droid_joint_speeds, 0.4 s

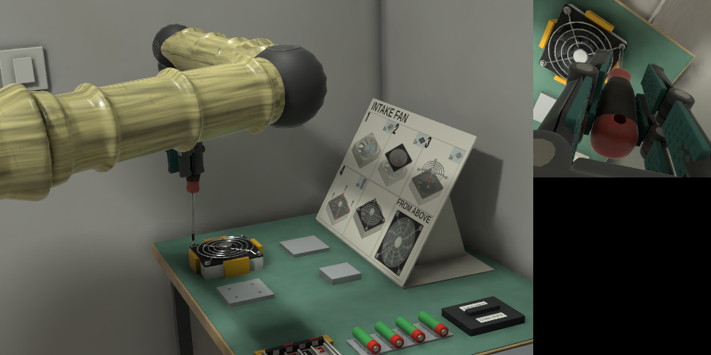R joints 90 3 91 85 -89 -91 82, 698 256 204, 0 1 -100, 1 100 1, 31. Torso joints 675. Base. Camera -109 -1119 631, 57 78 -28, 80 -60 -6

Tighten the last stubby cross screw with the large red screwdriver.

[-0.01, 0.01, 0.00, 0.00, -0.02, 0.00, -1.90, 1.00, 0.006, 0.000, 0.000, 0.000]
